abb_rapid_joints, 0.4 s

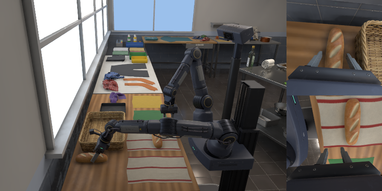R joints -19 15 4 128 -26 49 -48, 318 -130 107, 0 0 -100, 100 0 0, 41. L joints 2 78 33 31 -62 52 20, 795 132 36, 49 -3 -87, -4 -100 2, 79. Torso joints 489. Base. Camera 613 1289 905, -8 -92 -39, -100 7 2
T_ROB_R: MoveAbsJ [-18.9,14.7,3.6,127.7,-26.1,48.7,-48.4], vmax, fine, tool0;
T_ROB_R: g_MoveTo 41.3;
T_ROB_L: MoveAbsJ [2.4,78.2,32.7,31.4,-62.0,52.3,20.4], vmax, fine, tool0;
T_ROB_L: g_MoveTo 79.0;
Set_torso [488.8];
Set_base [0.0,0.0,0.0];

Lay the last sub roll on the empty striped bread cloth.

T_ROB_L: MoveAbsJ [1.6,80.7,33.0,27.3,-61.6,52.5,18.4], vmax, fine, tool0;
